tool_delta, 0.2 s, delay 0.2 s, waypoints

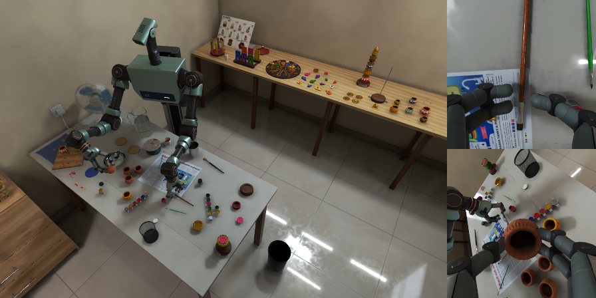R -689 1138 972, 68 67 -30, -73 58 -35, 37, tips 0 -27 145, 12 28 146, -12 27 146. L -339 1356 930, 0 100 0, -57 0 -82, 20, tips 0 19 129, 12 -18 130, -12 -18 130. Base. Camera 1377, -3 72 69, 100 3 0

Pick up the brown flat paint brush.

R500499500501500499486t500513496i500485496m500490498 L500500519500500500499t500500500i500500500m500500500 B500501500
